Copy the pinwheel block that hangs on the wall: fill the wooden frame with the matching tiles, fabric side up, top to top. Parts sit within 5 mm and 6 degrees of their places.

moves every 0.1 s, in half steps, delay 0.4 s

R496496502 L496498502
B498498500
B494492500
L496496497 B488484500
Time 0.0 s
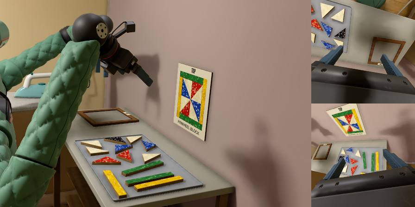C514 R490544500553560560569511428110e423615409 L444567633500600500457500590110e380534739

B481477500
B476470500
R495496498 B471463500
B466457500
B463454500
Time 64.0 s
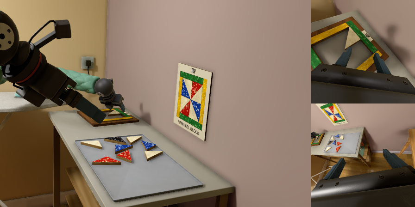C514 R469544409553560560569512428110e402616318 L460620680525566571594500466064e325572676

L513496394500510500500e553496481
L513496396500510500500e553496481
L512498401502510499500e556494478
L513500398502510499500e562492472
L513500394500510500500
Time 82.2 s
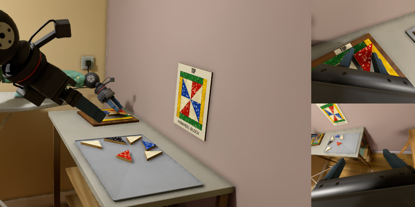C514 R469544409553560560569512428110e402616318 L462624695574564481475500403052e297583682

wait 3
L499496498
hold
hold
L497498499
hold
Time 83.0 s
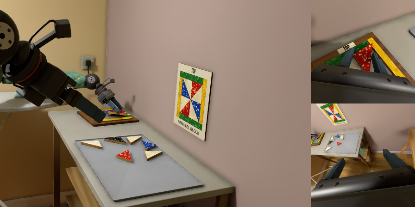C514 R469544409553560560569512428110e402616318 L462625696574564481475500403052e297583682

hold
L497502499
L496506497
L497508499
L497510499
L497510499
L498508501
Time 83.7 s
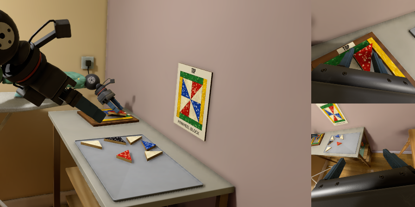C514 R469544409553560560569512428110e402616318 L462626695574564481475500403052e297584682

L501504502
L502500504
hold
hold
hold
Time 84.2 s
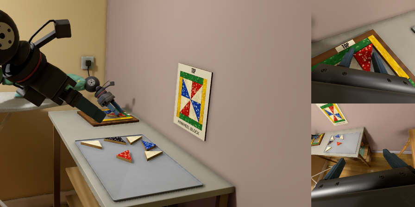C514 R469544409553560560569512428110e402616318 L462629696574564481475500403052e297585682

L499496498500502500512
hold
L498498501500500500500
hold
L497490499
L497478495
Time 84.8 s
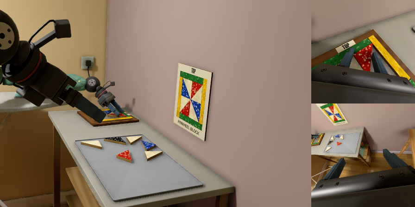C514 R469544409553560560569512428110e402616318 L463629696574564481475500403064e298585682

L494468474
L490464443500502500500
L488468415501504502500
L485474399501506502500e493482499
L483482391498506501500e493484499
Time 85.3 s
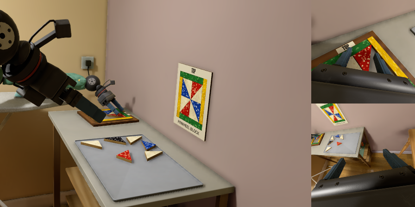C514 R469544409553560560569512428110e402616318 L462626694574564481475500403064e297584682

L482488389498506501500e497488499
L483492386500506500500e502490499
L483494386501506502500e506490499
L484494388499506503500e513486498
L485496390498506501500e519484498
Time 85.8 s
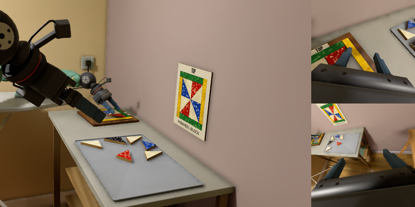C514 R469544409553560560569512428110e402616318 L459620667573565478471500404064e292579682

L483498391500506500500
L481498387500506500500
L481502391
L482504389499506503500
L483504391e542484495
